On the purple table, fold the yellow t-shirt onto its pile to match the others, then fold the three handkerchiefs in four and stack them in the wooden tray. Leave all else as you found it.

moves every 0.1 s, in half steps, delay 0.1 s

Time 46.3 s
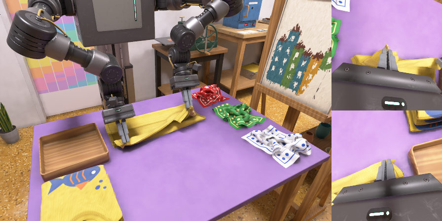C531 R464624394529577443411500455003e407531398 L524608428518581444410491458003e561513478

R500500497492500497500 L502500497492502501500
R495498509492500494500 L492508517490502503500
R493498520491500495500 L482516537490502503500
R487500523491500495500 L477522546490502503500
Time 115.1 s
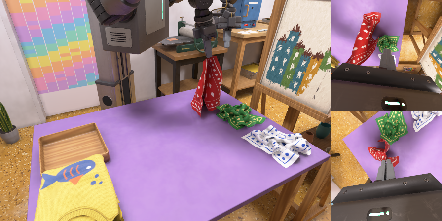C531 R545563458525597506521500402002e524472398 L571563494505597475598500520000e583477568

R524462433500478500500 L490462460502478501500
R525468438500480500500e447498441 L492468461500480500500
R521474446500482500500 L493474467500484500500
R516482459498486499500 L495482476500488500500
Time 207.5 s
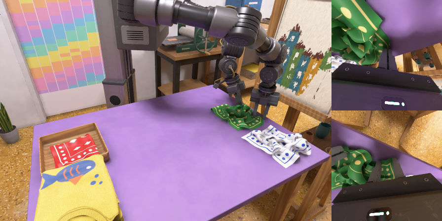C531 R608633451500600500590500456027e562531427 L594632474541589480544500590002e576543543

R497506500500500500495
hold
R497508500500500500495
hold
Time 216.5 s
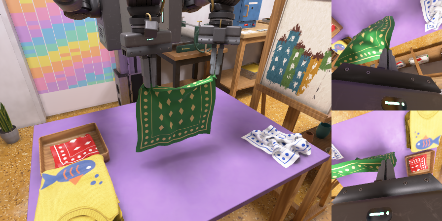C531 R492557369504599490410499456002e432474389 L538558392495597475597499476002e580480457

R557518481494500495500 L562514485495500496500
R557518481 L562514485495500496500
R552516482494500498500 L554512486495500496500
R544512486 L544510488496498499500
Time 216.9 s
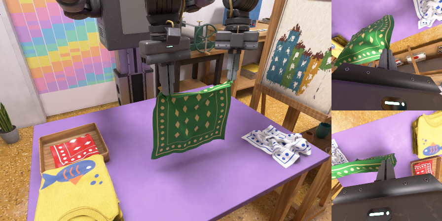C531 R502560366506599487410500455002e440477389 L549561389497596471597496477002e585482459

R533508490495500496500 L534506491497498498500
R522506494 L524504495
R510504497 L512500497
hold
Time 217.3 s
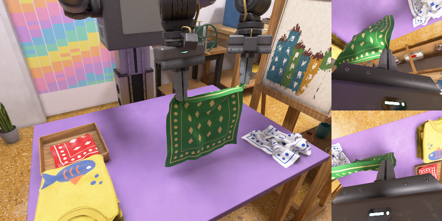C531 R510563364508598485411500455002e447479391 L557563388498595469597495478002e588484461

hold
R500498500
hold
hold
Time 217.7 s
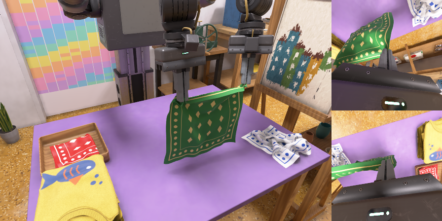C531 R510563363508598484411500455002e447480391 L558563387499595469597494478002e588484461

L497500500
L496500499
hold
hold
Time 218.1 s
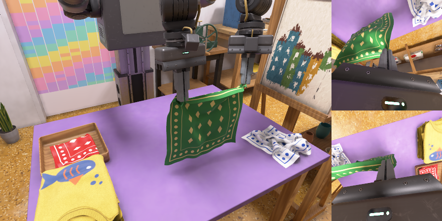C531 R510563363508598484411500455002e447480391 L557563387499595469597494478002e588484461

hold
R497504508 L498504509e504494505
R492508514502500501500 L496508515
R489514521503500502500 L490512523502502501500
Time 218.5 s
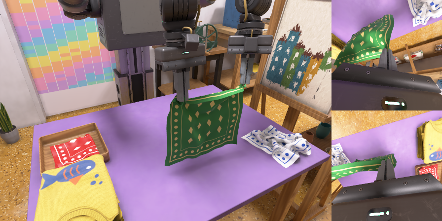C531 R510563364508598484411500455002e447479391 L557563388499595469597494478002e588484461

R484518528504500501500 L487518530
R480524535506500502500 L484524538503500502500
R478528541508500503500 L483528542503500502500
R477530543 L480532545503502502500
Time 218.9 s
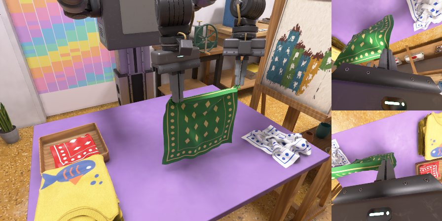C531 R507567369507599487411500455002e444481389 L555567393498595470597495478002e591485462

R477530543505500504500 L480534545503502502500
R479532544505500504500 L479534544
R479534544505500504500e490512493 L480534543504500501500e504512501
R477536543504500501500e490512493 L480536543e503512500
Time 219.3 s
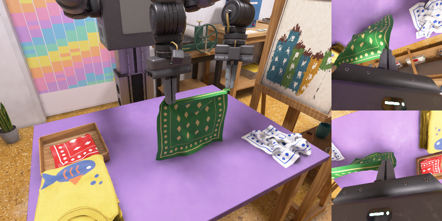C531 R503573378504599491411500455002e442484387 L550573403496596472597497477002e594489464

R477534540504500501500 L478534541
R477534543506500502500 L477534543502500501500
R480536543505500504500 L480536543503500502500
R480536543505500504500 L480536543
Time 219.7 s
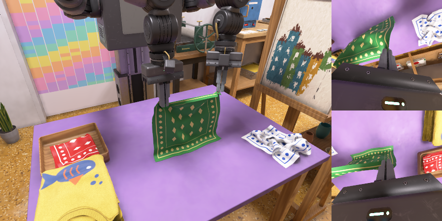C531 R498581387503600494411500454002e440487385 L546581411496596474597498477002e595492463

R478536541 L481536541503500502500
R477536543504500501500 L479536544
R478534541 L477534543503500500500
R477534543503500502500 L479534544e490516487
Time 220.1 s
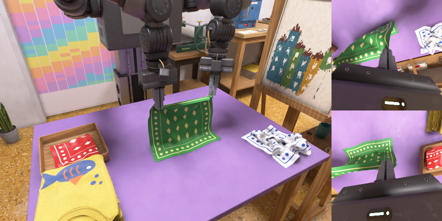C531 R494588396502600496411500454002e439492384 L542588420494597475597500477002e596498463

R477534543 L480534543503500500500
R479534544503500502500 L480534543503500500500
R479534544 L479536544
R477534543 L479536544503500500500
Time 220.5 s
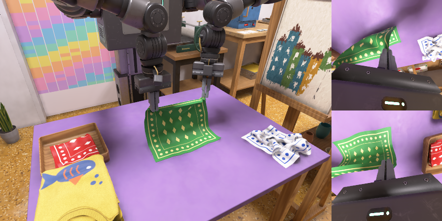C531 R489595405501600498411500454002e440498383 L537596429494597477597500477002e594502460

R478534541502500501500 L479534544
R480528535e510520500 L482528537503502500500
R484524531e510514500 L486524532
R487518523502502501500 L490518523501500498500
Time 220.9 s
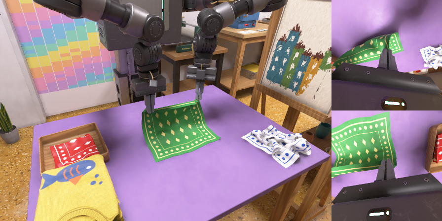C531 R485602413500600499411500454002e442503382 L533602437494597478597500477002e591508457

R492512517 L492514517
R494506511 L495508509
R498502503
hold
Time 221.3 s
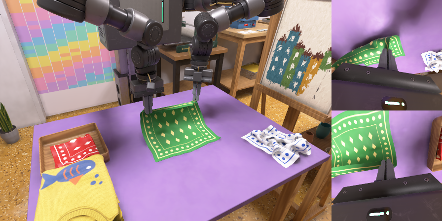C531 R483605417500600500411500455002e443505382 L531606441495598479597500477002e589511455

R500500500500500500500
hold
hold
R503502492 L504502495501500498500
R508504486 L506504489503500500500
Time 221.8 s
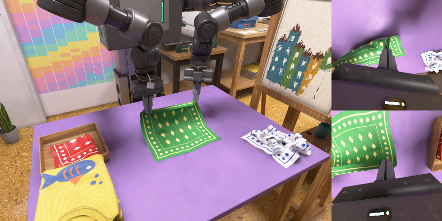C531 R483605417500600500411500454002e443505382 L531606441495598479597500477002e589511455

R511508479 L508508483503500500500
R515510474 L511512479503500500500
R520514467 L516518472504500498500
R524520463 L520522467506500499500
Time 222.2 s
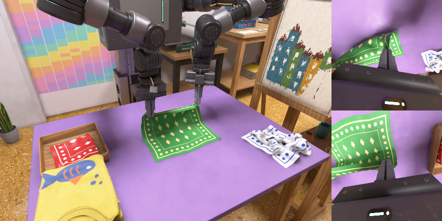C531 R486607412500600500411500454002e443507382 L533608437496598481597500477002e590512456

R524524463e501512498 L518524466504500498500e503512502
R521528463 L518526466e503514500
R521530466 L517530468e502518501
R520532467 L519532469
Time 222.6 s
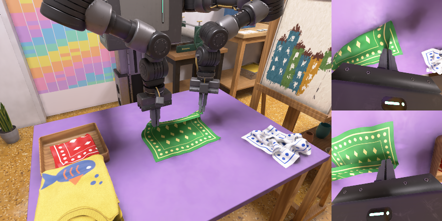C531 R490612404500600500411500454002e444510382 L537613430497599484597500477002e591515456

R520538467 L518536471
R520536467 L518534471
R517538468 L516536469
R517536468 L517534468
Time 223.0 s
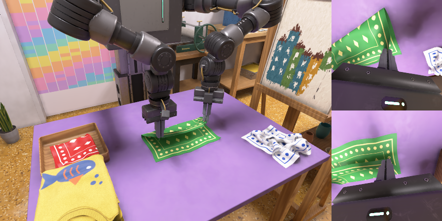C531 R495620397500600500411500454002e446515383 L541620424497599484597500477002e591520457

R517536468 L516534469
R520534467 L516532472
R516532472 L514530475
R513526477 L511524479
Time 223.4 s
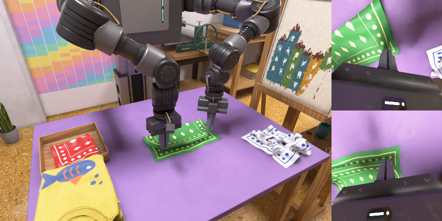C531 R499627391500600500411500454002e449521384 L544628418497599484597500477002e591526457

R509520485 L508518483
R507512488 L506510489
L502504494
R501502498 L501502498
